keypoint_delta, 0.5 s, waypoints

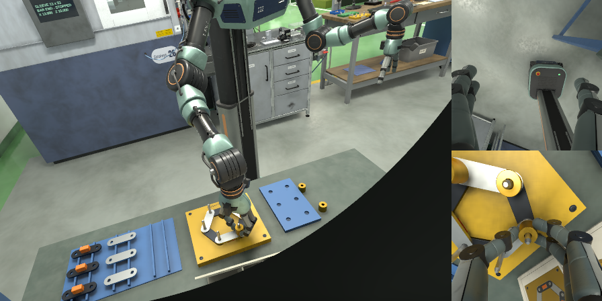R -48 631 494, 0 100 0, 88 0 -47, 16, tips 0 -17 145, 12 16 146, -12 15 146. L 602 470 1067, 0 100 0, -65 0 -76, 126, tips 0 75 145, 12 -74 147, -12 -74 147. Base. Camera 680, -8 58 81, 99 14 0

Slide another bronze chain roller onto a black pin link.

R500486501497499501505499497t500497500i500503500m500502500 L500500500500500500500500500 B500500500
